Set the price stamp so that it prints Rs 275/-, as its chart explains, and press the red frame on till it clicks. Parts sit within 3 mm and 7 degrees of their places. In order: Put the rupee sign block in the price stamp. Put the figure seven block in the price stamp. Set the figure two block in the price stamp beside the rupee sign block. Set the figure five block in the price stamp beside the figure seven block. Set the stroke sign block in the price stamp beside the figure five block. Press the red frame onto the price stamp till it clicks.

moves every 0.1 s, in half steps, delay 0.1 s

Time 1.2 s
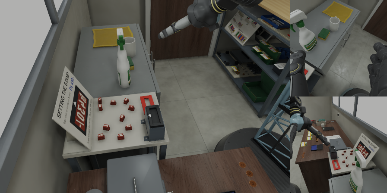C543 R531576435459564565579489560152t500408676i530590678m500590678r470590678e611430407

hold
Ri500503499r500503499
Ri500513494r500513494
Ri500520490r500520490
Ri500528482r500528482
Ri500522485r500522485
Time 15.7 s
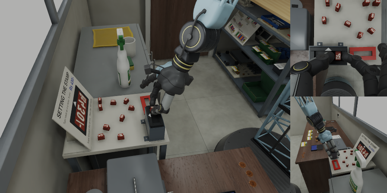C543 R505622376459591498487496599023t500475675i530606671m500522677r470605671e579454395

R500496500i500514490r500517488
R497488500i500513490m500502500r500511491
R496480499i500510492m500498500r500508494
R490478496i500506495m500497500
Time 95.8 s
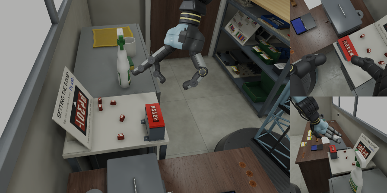C543 R520597375477585453408496538054t500460664i530622659m500538665r470625657e597440420

R513506504487510504500
hold
hold
hold
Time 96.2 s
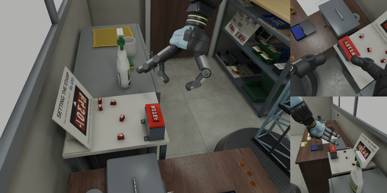C543 R522597375473582449409497542054t500460664i530622660m500538665r470625657e598441428

hold
hold
hold
hold
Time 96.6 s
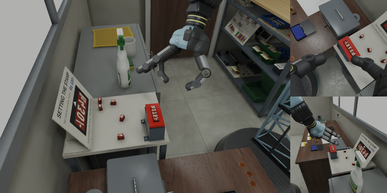C543 R522597375473582449409497542054t500460664i530622660m500538665r470625657e598441428

hold
hold
hold
hold
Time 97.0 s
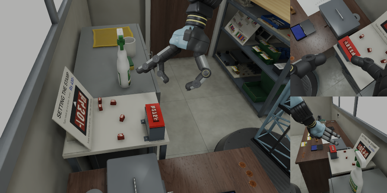C543 R522597375473582449409497542054t500460664i530622660m500538665r470625657e598441428

done
